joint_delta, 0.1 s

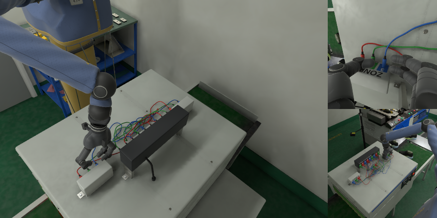R joints 111 41 -131 89 -72 2 43, 851 -477 49, 6 -27 -96, -2 96 -27, 36, tips 0 -30 159, 15 29 160, -15 29 160. Torso joints 934. Base. Camera 1302 -660 887, -41 54 -74, 73 68 9

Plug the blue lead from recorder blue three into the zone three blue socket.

R544536501525482533481499t500500500i500500500m500501500 T499
